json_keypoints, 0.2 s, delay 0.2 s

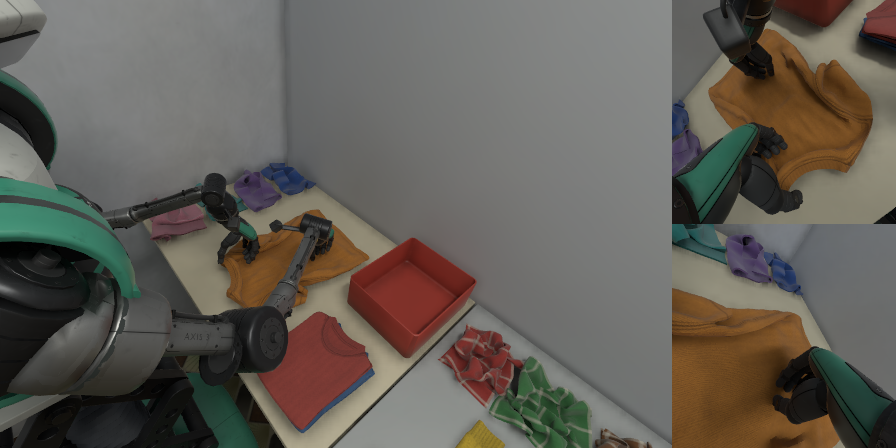R 558 24 21, 0 -1 -100, 72 70 0, 10, tips 15 34 124, 21 59 125, 4 60 125, -12 60 121, -28 62 109. L 353 109 60, -40 6 -92, -91 14 40, 62, tips 15 -8 124, 21 -86 126, 4 -85 125, -13 -86 122, -28 -88 109. Base. Camera 110 -499 707, 55 54 -63, 74 -67 8
{"right": {"points": [557.1, 24.8, 141.4, 546.6, 13.3, 21.4, 568.5, 34.5, 21.3], "thumb": [15.0, 34.2, 124.1], "index": [20.9, 59.3, 125.1], "middle": [4.2, 59.9, 125.0], "ring": [-12.3, 60.4, 121.5], "little": [-27.5, 62.3, 109.3]}, "left": {"points": [401.2, 101.2, 169.9, 316.2, 114.2, 76.6, 390.6, 103.0, 43.5], "thumb": [14.6, -8.2, 124.3], "index": [21.4, -85.5, 125.6], "middle": [3.8, -85.5, 125.1], "ring": [-12.8, -86.1, 121.5], "little": [-27.6, -87.8, 109.1]}, "base": [0.0, 0.0, 0.000]}

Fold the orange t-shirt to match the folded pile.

{"right": {"points": [557.3, 24.6, 139.1, 546.7, 12.9, 19.1, 569.0, 34.5, 19.1], "thumb": [15.0, 33.9, 124.2], "index": [20.9, 59.2, 125.1], "middle": [4.2, 59.1, 125.0], "ring": [-12.3, 61.2, 121.5], "little": [-27.4, 63.1, 109.3]}, "left": {"points": [401.2, 101.2, 169.6, 316.0, 114.2, 76.4, 390.9, 102.9, 43.1], "thumb": [14.7, -7.9, 124.3], "index": [21.4, -85.7, 125.6], "middle": [3.8, -85.7, 125.1], "ring": [-12.7, -86.4, 121.5]}, "base": [0.0, -0.2, 0.000]}
